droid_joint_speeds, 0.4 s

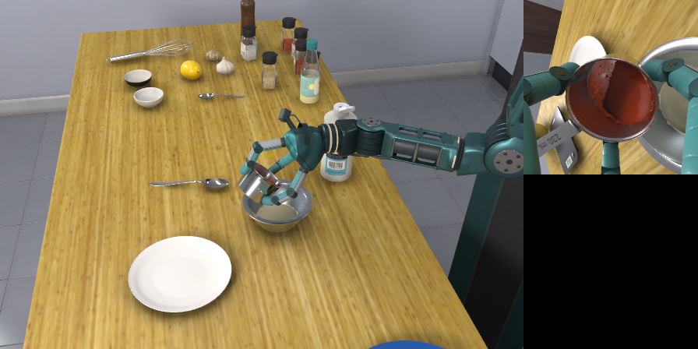R joints 74 2 90 95 -28 92, 333 -451 1022, 61 -53 -59, -37 47 -80, 70, tips 0 -41 152, 39 22 152, -38 22 152. Torso joints 836. Camera 1088 90 1749, -65 -46 -61, -58 82 0

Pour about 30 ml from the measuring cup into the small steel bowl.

[0.00, 0.00, 0.00, 0.00, 0.00, 0.00, 0.62, 0.000, 0.000, 0.000, 0.000, 0.000, 0.000, 0.000, 0.000, 0.000, 0.000]
